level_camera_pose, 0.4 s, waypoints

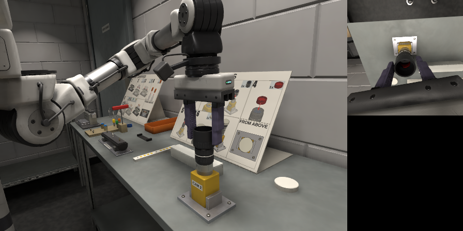R 54 134 401, 0 100 1, -71 0 71, 52. Base. Camera 289, -1 22 98, 100 6 0
R513533350500600501429500571052 B500500500

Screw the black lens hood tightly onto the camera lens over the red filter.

R513533350501600500410501544033
